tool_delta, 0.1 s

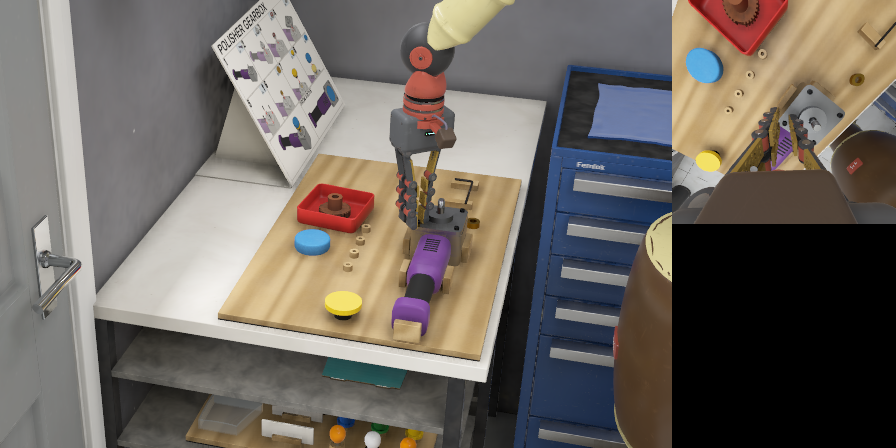R 152 848 1611, 0 100 0, 91 0 42, 15. Base. Camera 943, 1 48 88, 100 -2 0

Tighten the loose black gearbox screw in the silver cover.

R500500500500500500507 B500500500
